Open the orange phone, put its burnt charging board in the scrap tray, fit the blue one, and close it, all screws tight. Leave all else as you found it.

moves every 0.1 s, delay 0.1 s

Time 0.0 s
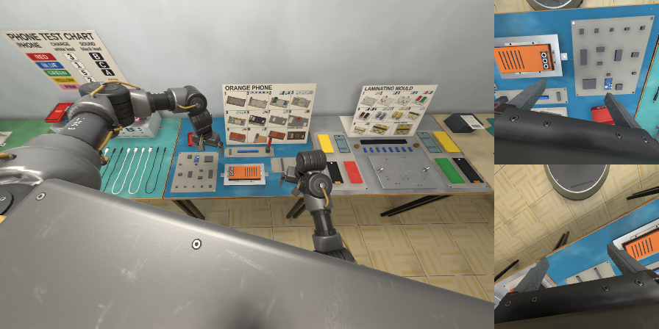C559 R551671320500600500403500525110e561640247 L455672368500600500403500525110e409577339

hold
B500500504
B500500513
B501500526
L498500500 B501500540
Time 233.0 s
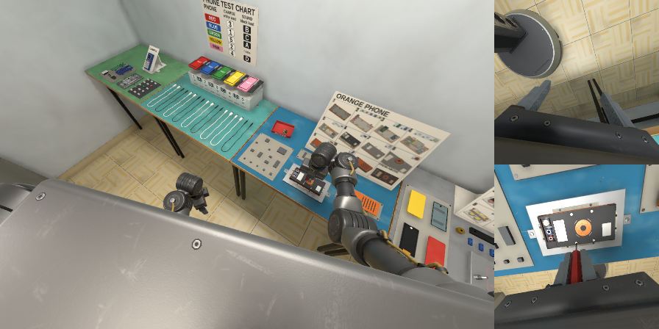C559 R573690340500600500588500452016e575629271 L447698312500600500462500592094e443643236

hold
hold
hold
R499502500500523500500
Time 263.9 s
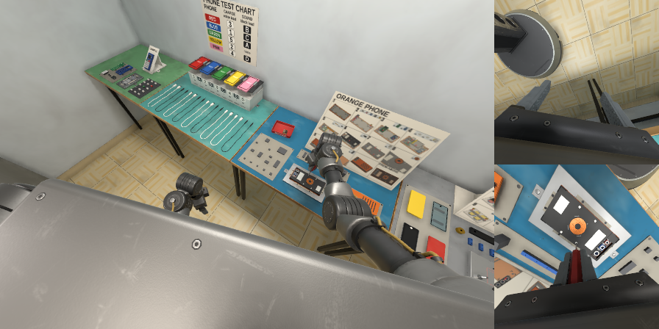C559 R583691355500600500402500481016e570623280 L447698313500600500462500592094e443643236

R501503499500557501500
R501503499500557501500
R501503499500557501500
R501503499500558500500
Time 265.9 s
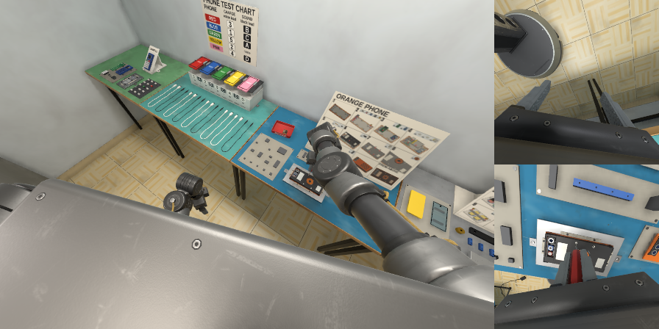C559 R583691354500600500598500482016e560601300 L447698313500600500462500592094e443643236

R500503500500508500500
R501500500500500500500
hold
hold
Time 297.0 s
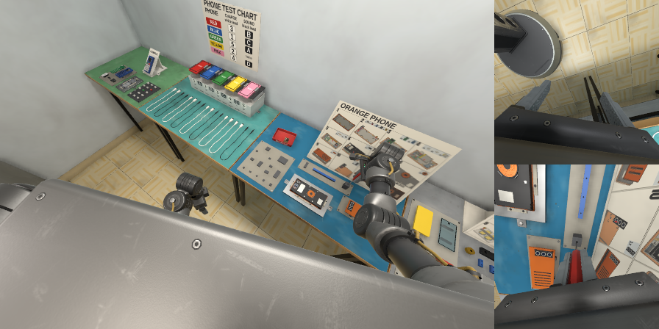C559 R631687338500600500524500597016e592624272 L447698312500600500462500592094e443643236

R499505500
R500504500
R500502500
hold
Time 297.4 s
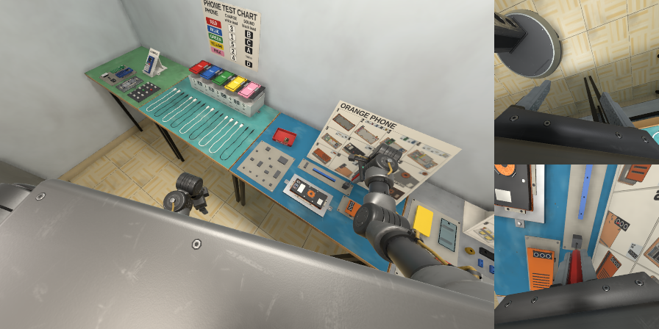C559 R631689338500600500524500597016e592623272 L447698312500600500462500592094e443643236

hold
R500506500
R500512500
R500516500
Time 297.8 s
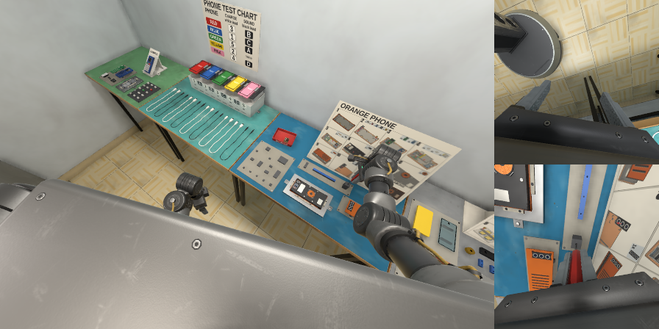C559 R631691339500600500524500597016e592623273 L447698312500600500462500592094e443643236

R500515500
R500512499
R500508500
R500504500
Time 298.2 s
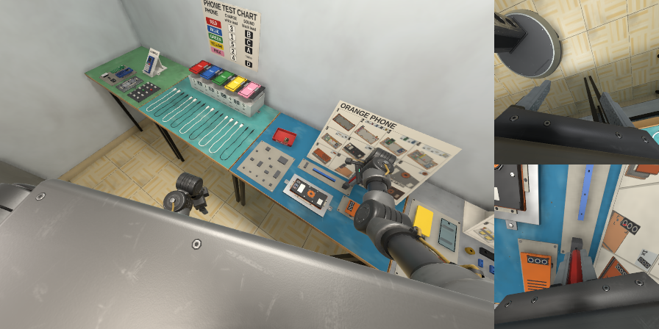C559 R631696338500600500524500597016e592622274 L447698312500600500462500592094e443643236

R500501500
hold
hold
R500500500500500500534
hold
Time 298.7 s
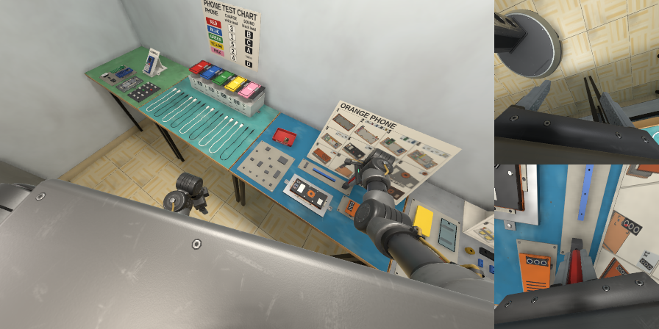C559 R631697339500600500524500597016e592622274 L447698312500600500462500592094e443643236

hold
hold
hold
hold
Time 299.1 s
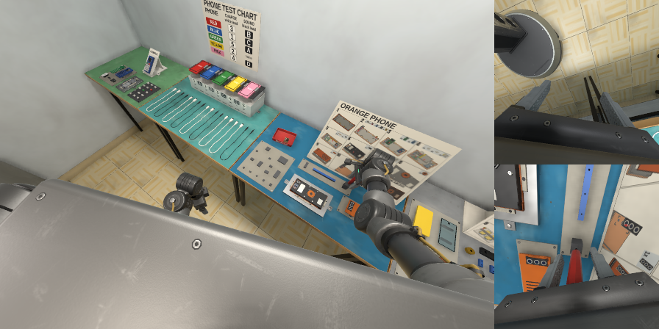C559 R631697339500600500524500597050e592622275 L447698312500600500462500592094e443643236

R502497499500500500540
R507492498
R513491495
R518493491
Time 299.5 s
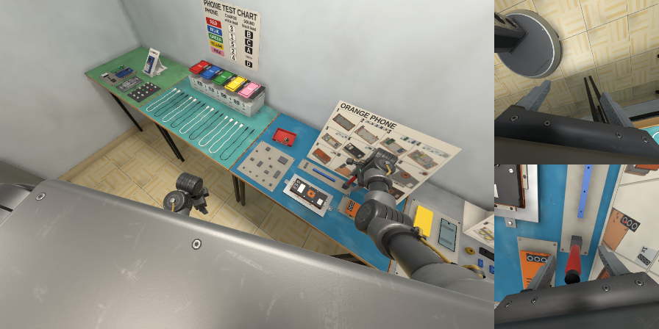C559 R633695338500600500524500597086e593622274 L447698312500600500462500592094e443643236

R520498484500502500500
R519501478500504500500
R513504470500507500500
R506506463500511500500
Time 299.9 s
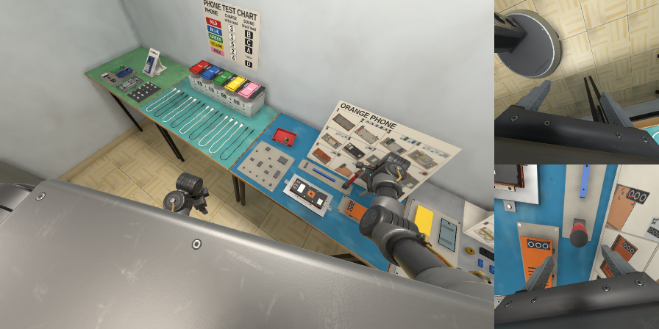C559 R641694331500600500527500596090e596623270 L447698312500600500462500592094e443643236

R502509458500514500500
R500510455500515500500
R500510455499515500500
R500509460499514500500
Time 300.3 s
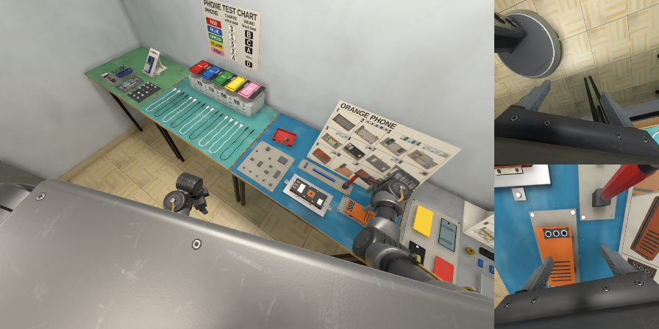C559 R642698313500600501546499589090e592632257 L447698312500600500462500592094e443643236

R501507468500511500500
R501505478500507500500
R500503487499504500500
hold
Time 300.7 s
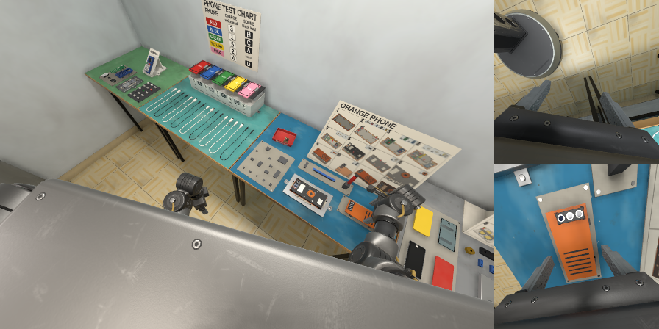C559 R642701301500600501558500581090e587637248 L447698313500600500462500592094e443643236

R500500499
hold
hold
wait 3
R500506501
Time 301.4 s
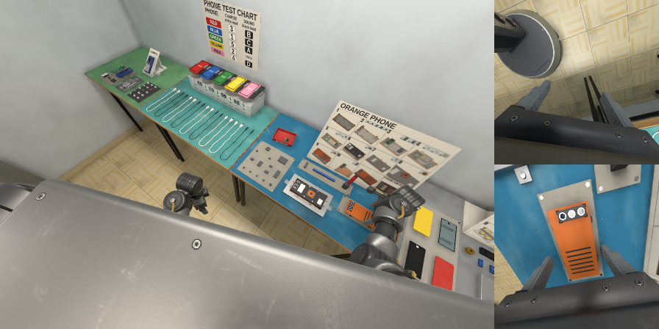C559 R642701300500600500559500581090e587638247 L447698312500600500462500592094e443643236

R500512501
R499516501
R500515501
R500512501
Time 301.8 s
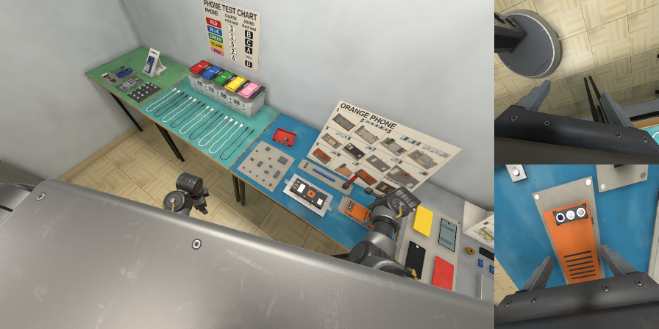C559 R642706301500600500559500581090e587637248 L447698312500600500462500592094e443643236

R500508500e501500498
hold
R500501499
hold
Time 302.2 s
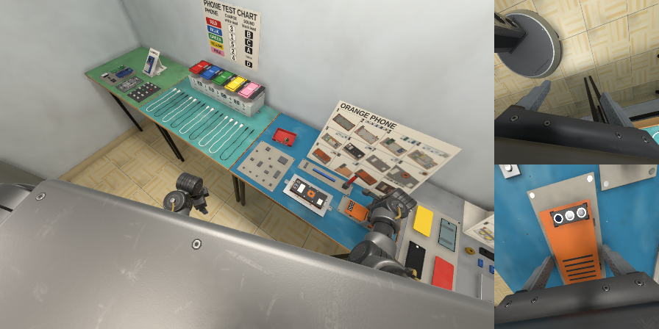C559 R642709301500600500559500581090e588637248 L447698312500600500462500592094e443643236

R500500500501499500475
hold
R500500500500500500500
hold
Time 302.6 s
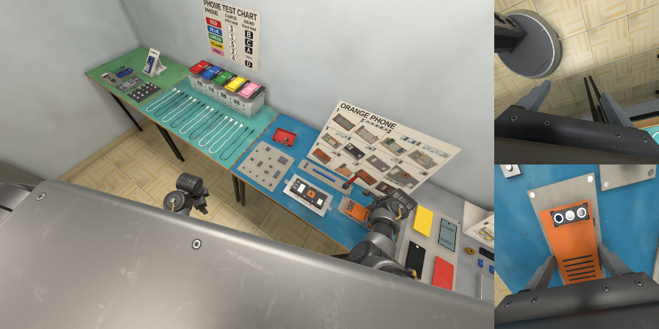C559 R642709301500600500558500581077e587637248 L447698312500600500462500592094e443643236

hold
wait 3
R500491500
R499483500
R495480502
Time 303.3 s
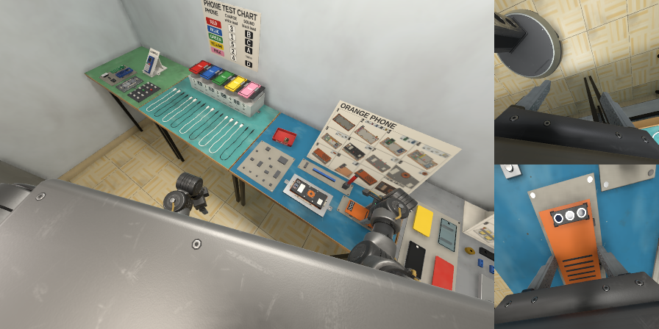C559 R642708301500600500558500581075e587637248 L447698312500600500462500592094e443643236

R489483504
R480490509
R471497513
R461500517
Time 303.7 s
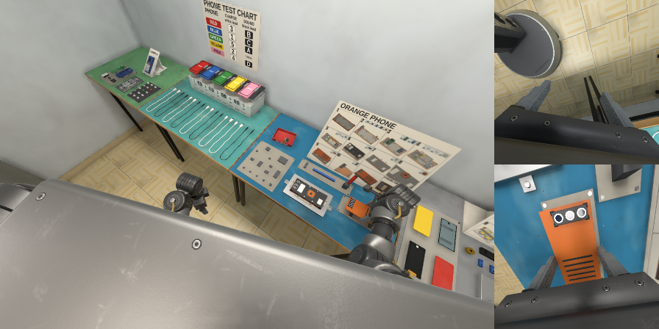C559 R638701303500600500558500581075e585638246 L447698313500600500462500592094e443643236

R454500520
R450500522
R449500522
R449501522
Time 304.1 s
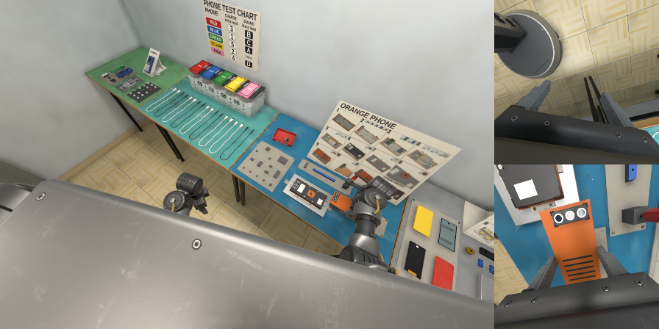C559 R619701311500600500558500581075e578640246 L447698312500600500462500592094e443643236

R451501521
R450500522
R451500522
R454500520
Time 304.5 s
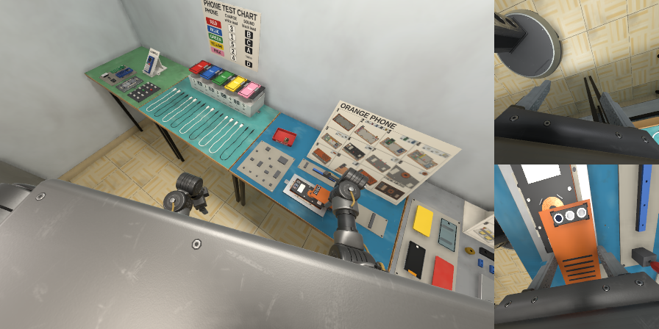C559 R598701320500600500558500581075e572640248 L447698312500600500462500592094e443643236

R459500518
R470500513
R480500509
R491500504
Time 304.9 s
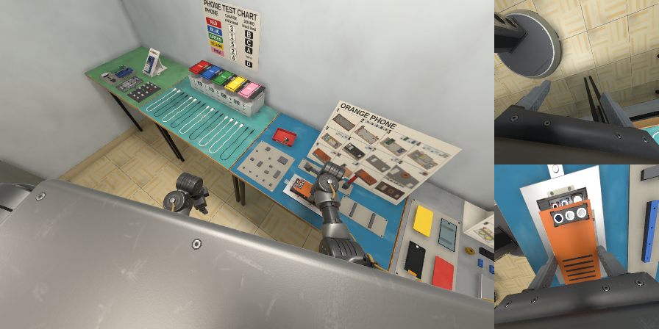C559 R581701327500600500558500581075e567638253 L447698312500600500462500592094e443643236

R497500501
hold
hold
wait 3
R500504500
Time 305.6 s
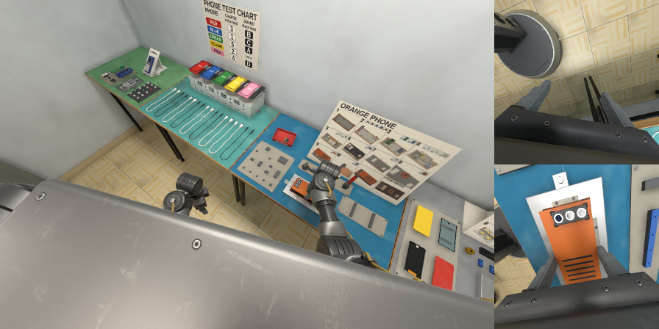C559 R579701328500600500558500581075e565638254 L447698312500600500462500592094e443643236

R500509501
R500509501
R500507501
R500505500
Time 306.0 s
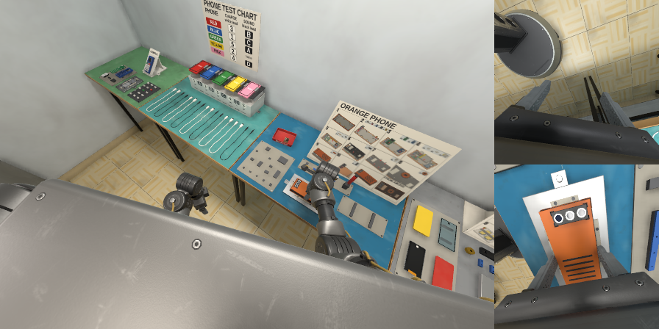C559 R579704328500600500558500581075e564638255 L447698312500600500462500592094e443643236

R500506499
R500508499
R500510499
R500511499
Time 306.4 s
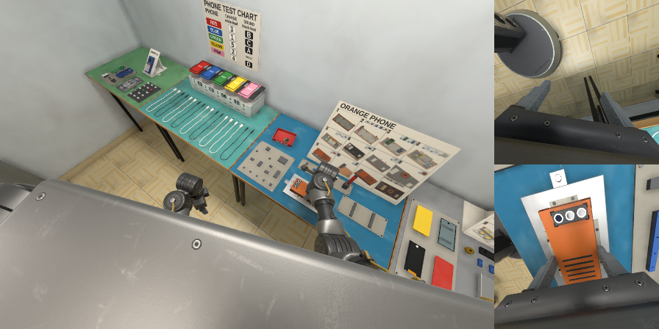C559 R579705329500600500558500581075e564638256 L447698313500600500462500592094e444643237

hold
hold
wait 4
R500505500
R500502500500500500515
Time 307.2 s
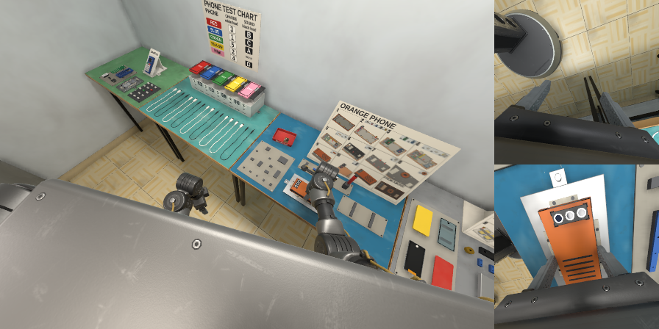C559 R579705329500600500558500581075e564638256 L447698313500600500462500592094e444643237

R499501500
hold
hold
R500498499
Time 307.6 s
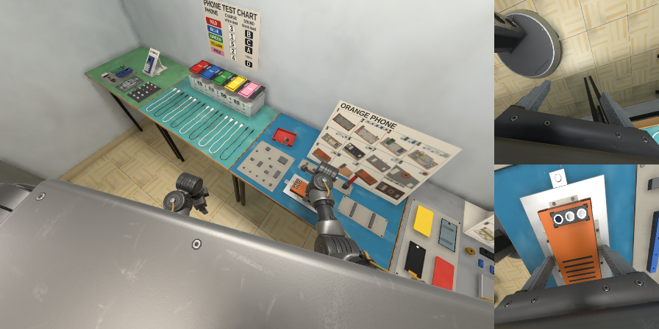C559 R578705328500600500558500581090e563638255 L447698312500600500462500592094e443643236

R500490500
R501481500
R501470501
R500465500
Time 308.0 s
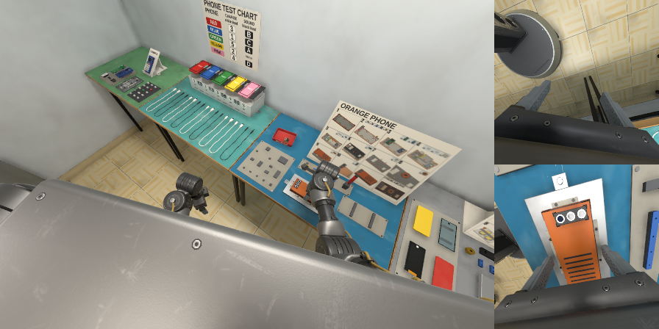C559 R579701329500600501558499581090e565638254 L447698312500600500462500592094e443643236

R500468500
R500477499
R500489500
hold
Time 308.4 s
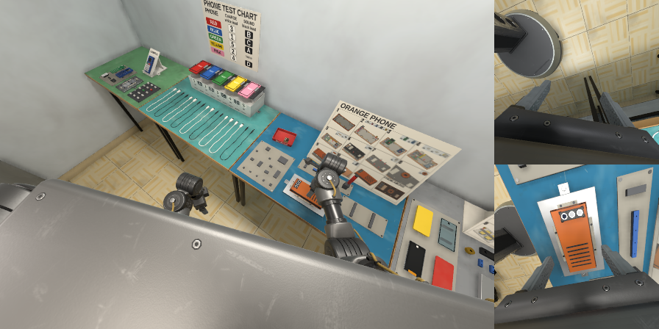C559 R579688329500600501558499581090e572638253 L447698313500600500462500592094e443643236

hold
hold
R500499500
hold
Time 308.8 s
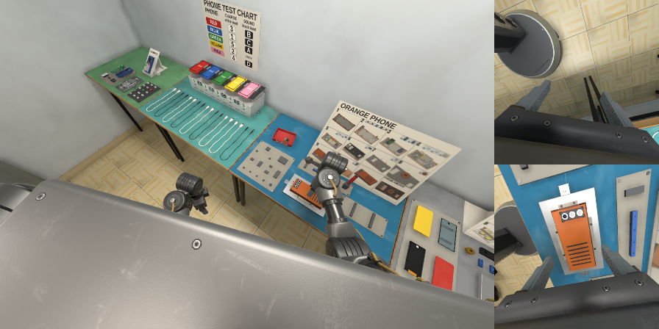C559 R579688328500600500558500581090e572638254 L447698312500600500462500592094e443643236

hold
hold
hold
hold
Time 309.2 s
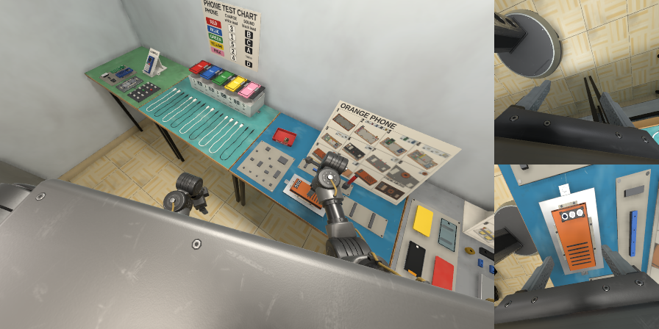C559 R579687329500600500558500581090e572638254 L447698312500600500462500592094e443643236

hold
hold
hold
hold
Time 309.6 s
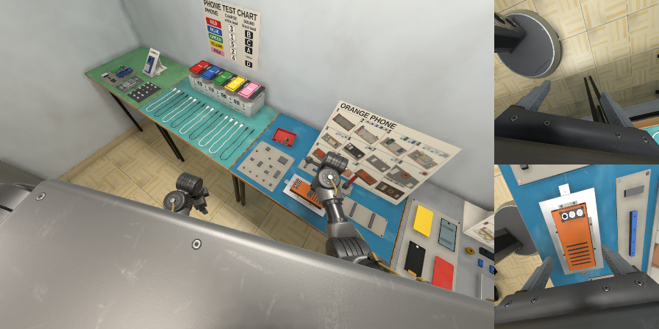C559 R579687329500600500558500581090e572638254 L447698312500600500462500592094e443643236

done
